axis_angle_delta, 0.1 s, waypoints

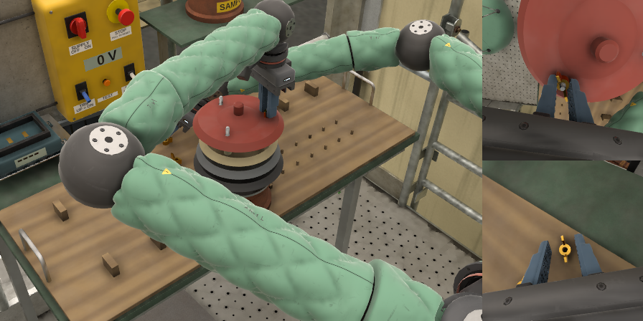R 1025 110 55, 45 45 -77, 71 -71 0, 34. L 705 39 281, 0 0 -100, 100 -8 0, 16. Base. Camera -57 746 1043, 58 -48 -66, -63 -78 1

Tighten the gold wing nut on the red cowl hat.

right position: 0.0 0.1 -0.1
left position: 0.0 0.1 0.0; rotation: 0.51 0.25 -0.82 0.7; gripper: 4.6
base: 0.0 0.0 0.0
